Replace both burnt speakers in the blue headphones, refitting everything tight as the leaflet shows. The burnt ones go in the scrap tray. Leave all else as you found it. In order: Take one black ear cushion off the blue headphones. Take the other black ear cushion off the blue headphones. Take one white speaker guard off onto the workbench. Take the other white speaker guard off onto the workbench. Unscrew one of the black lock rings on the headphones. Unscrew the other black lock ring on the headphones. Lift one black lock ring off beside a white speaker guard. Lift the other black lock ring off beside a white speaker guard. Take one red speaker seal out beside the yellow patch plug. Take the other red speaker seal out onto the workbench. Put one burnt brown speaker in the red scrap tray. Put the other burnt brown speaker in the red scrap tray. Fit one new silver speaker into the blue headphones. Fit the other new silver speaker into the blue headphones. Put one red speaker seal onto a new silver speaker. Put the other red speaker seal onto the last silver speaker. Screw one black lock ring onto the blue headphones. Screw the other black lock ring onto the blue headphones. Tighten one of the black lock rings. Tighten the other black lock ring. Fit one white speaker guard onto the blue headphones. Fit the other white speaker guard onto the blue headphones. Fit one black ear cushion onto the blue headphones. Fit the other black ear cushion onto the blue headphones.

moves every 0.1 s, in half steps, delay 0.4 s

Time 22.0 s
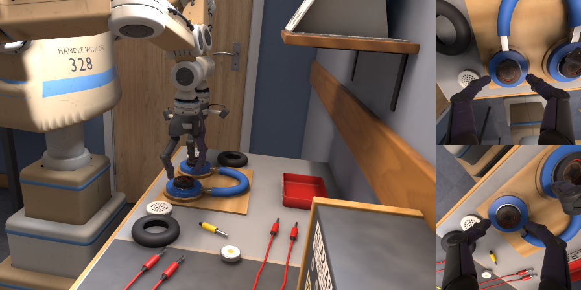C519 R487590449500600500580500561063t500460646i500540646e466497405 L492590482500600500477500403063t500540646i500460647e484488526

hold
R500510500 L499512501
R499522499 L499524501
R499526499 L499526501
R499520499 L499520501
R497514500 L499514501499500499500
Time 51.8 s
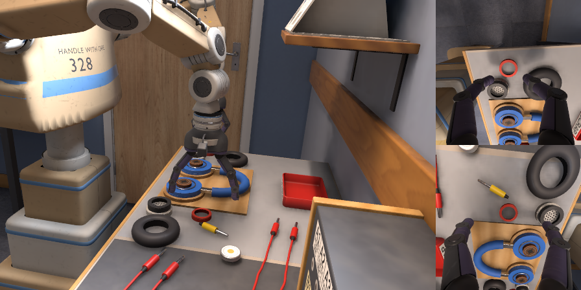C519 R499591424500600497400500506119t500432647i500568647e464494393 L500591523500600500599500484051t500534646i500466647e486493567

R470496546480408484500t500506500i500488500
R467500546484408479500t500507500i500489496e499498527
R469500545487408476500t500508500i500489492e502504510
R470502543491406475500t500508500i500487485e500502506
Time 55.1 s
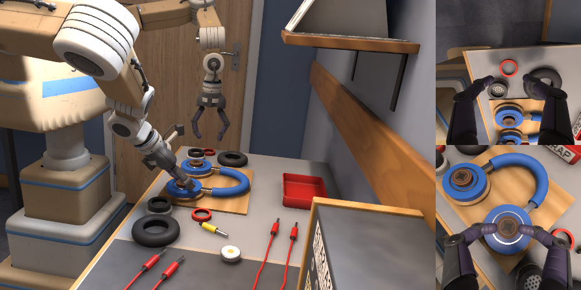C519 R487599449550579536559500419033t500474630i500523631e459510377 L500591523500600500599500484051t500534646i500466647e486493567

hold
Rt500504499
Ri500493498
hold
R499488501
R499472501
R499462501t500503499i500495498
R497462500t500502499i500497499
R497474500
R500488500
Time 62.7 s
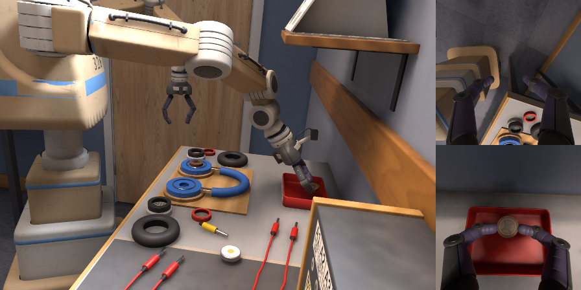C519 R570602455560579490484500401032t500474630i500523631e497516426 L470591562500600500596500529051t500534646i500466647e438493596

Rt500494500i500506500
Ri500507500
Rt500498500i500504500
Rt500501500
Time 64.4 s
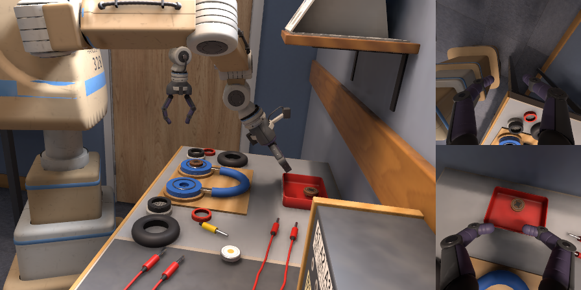C519 R550589462562578505508500400045t500469630i500530631e498503414 L470591562500600500596500529051t500534646i500466647e438493596

R396500534499470501500
R395500536499470501500e498498540
R392498536500468500500e497496550
R398500533500468500500
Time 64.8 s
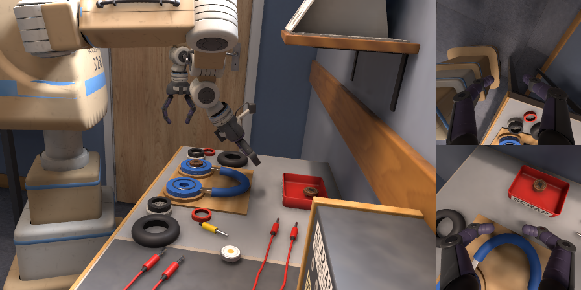C519 R528589469559578519530500405045t500469630i500530631e498501412 L470591562500600500596500529051t500534646i500466647e438493596

R400504533499468501500
R420510526499468501500
R440516517500470500500
R469512507501482501500
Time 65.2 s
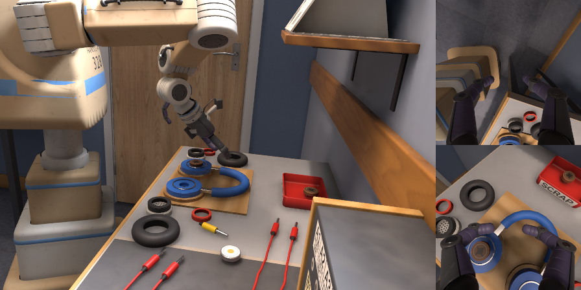C519 R507589477554578531551500414045t500469630i500530631e498501420 L470591562500600500596500529051t500534646i500466647e438492596

R486502500
hold
hold
hold
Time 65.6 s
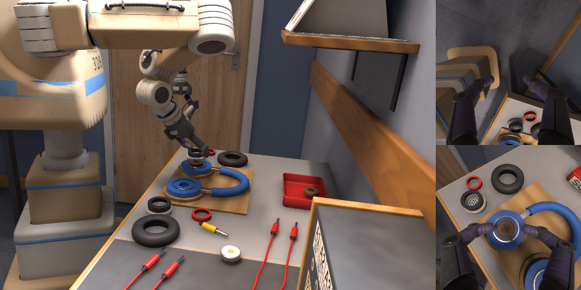C519 R492592482546579542568499427045t500469630i500530631e497504427 L470591563500600500596500529051t500534646i500466647e438493596

R499510501
R502522504
R501534501499500499500
R499536499
R497522497
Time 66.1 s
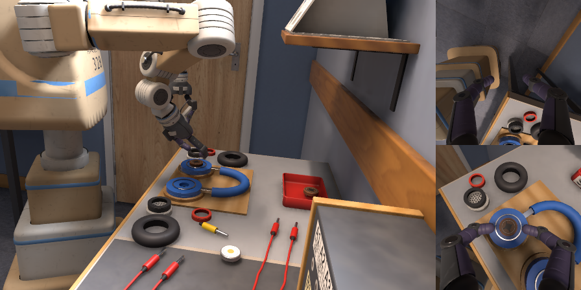C519 R492592482545579542569500427045t500469630i500530631e497505426 L470591562500600500596500529051t500534646i500466647e438493596

R496506499
R496500499
Rt500507500i500494500
Ri500489500
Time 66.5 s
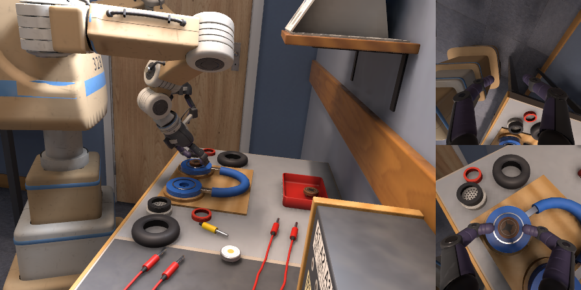C519 R492599483545579542569499427045t500469630i500530631e498513423 L470591562500600500596500529051t500534646i500466647e438493596

hold
Ri500499500
Rt500499500i500498499
Rt500501499i500495498
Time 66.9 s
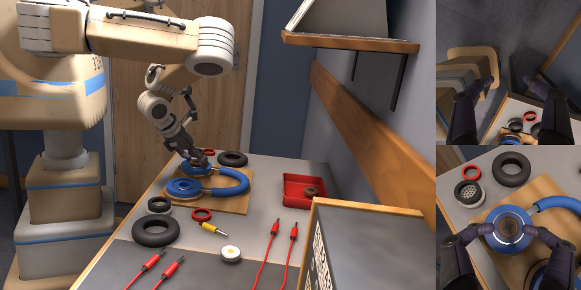C519 R492599483545579542569500427043t500470630i500530630e498514423 L470591562500600500596500529051t500534646i500466647e438493596

Ri500494498
Rt500502500i500494498
Ri500494498
hold
Rt500503499
hold
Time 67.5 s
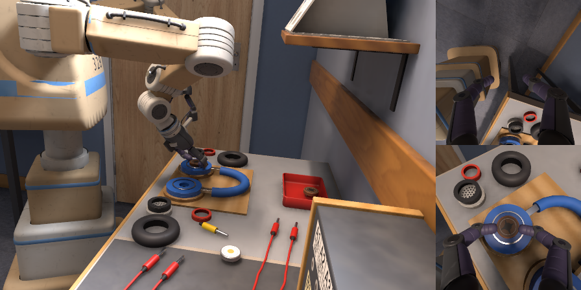C519 R492600482545579542569500427033t500474629i500523630e498514422 L470591562500600500596500529051t500534646i500466647e438493596

R497496500
R496490502
R497474500
R503462497500502500500i500496499
R534464485500514500500t500501500i500497500
R567474473500528500500
R590486463500536500500e503478462
R594494462500536500500t500503499i500497499e500488462
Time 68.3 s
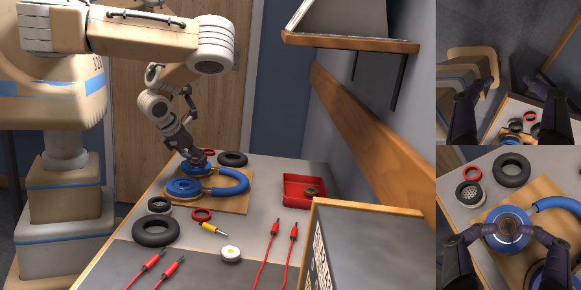C519 R492598483545579542569500427032t500474629i500523630e498512423 L470591562500600500596500529051t500534646i500466647e438493596

R598496460500536500500e499492463
R597496462501536499500
R597494462501536499500
R597496462499536499500t500503499i500495498
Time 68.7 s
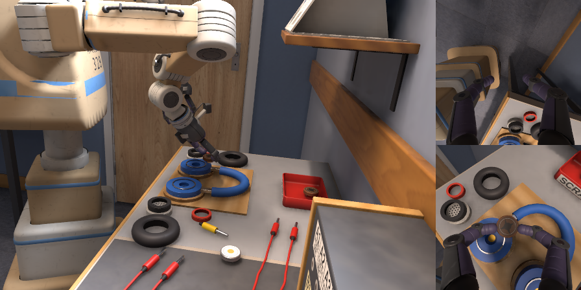C519 R504593478551579534556500417032t500474630i500522631e498506419 L470591562500600500596500529051t500534646i500466647e438493596

R597496462499536499500t500504499
R597498462500536500500i500494498
R597496462501536499500
R592496463500536497500t500505498i500493497
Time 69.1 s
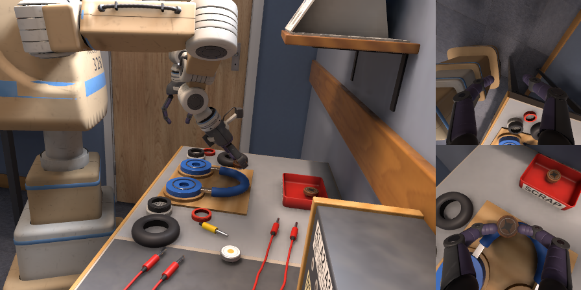C519 R526593470558579521533500406032t500474630i500523631e498505412 L470591562500600500596500529051t500534646i500466647e438493596

R576500472499536499500
R555502480500534500500
R529500489501522499500
hold
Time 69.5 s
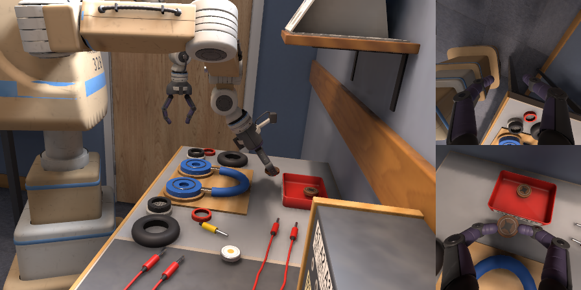C519 R546593461561579505507500400032t500475630i500523631e498506413 L470591562500600500596500529051t500534646i500466647e438493596

Rt500504498
R497496500499500499500t500503499i500496499
hold
R497498500
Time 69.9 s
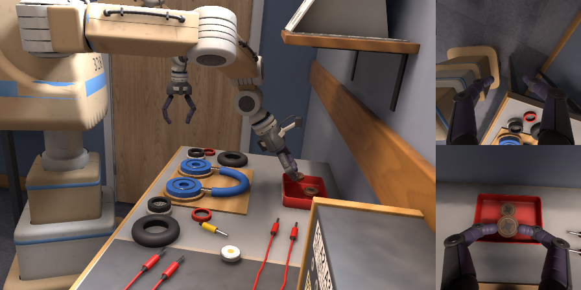C519 R559593457560579491485500401032t500475630i500523631e498509420 L470591562500600500596500529051t500534646i500466647e438493596

hold
hold
R496504499
R497516500
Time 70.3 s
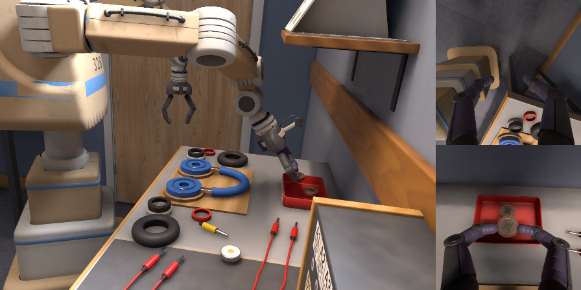C519 R559593457561579491485500401032t500475630i500523631e498509421 L470591562500600500596500529051t500534646i500466647e438493596

R499536499
R499548499
R496540499
R496520499t500502499i500497499
